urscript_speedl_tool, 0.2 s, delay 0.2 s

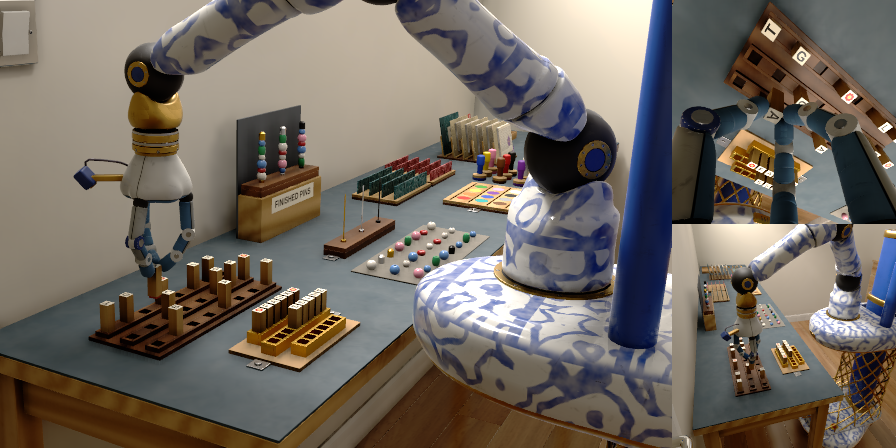R -226 377 1081, -1 100 -1, 34 1 94, 10, tips 0 -24 147, 7 4 146, -7 4 146. Base. Camera 482, 1 28 96, 100 -4 0

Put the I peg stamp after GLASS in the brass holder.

speedl(in_tool([-0.157, -0.028, -0.011, -0.01, 0.01, -1.38]), a=5)
rq_move(255)
set_thumb([0.000, 0.000, 0.000])
set_index([0.000, 0.000, 0.000])
set_middle([0.000, 0.000, 0.000])
set_base([0.000, 0.000, 0.00])
